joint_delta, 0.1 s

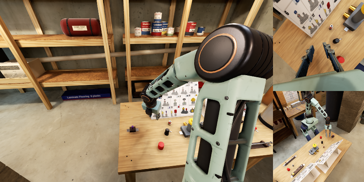R joints 27 22 37 121 -56 36 -93, 517 -32 144, 32 -24 -92, -57 -82 1, 40. Torso joints 301. Base. Camera 9 128 696, 83 -7 -56, -8 -100 0

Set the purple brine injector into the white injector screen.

R443528500494465494535503 B500500500
